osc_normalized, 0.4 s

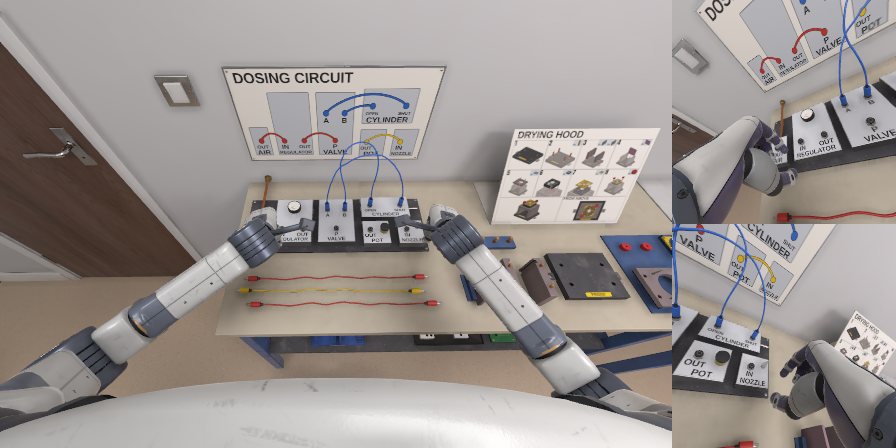R 524 -241 147, 16 0 -99, 93 -33 15, 14, tips 15 26 125, 15 68 125, 6 44 74, -10 41 66, -22 39 59. L 513 155 146, 14 -5 -99, -95 -30 -12, 14, tips 15 -26 124, 15 -67 125, 7 -43 74, -10 -40 66, -21 -39 59. Base. Head 0 55. Camera 121 0 755, 58 0 -82, 0 -100 0

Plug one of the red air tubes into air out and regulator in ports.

[-0.146, 0.014, -0.097, -0.409, 0.128, 0.118, 0.70, 0.000, 0.000, 0.000, 0.000, 0.000, 0.000, 0.000, 0.000, 0.000, 0.000, 0.000, 0.000, 0.000, 0.000, 0.000, -0.137, 0.182, -0.103, 0.418, 0.110, -0.104, 0.71, 0.000, 0.000, 0.000, 0.000, 0.000, 0.000, 0.000, 0.000, 0.000, 0.000, 0.000, 0.000, 0.000, 0.000, 0.000, 0.000, 0.000, 0.000, 0.000, 0.000]
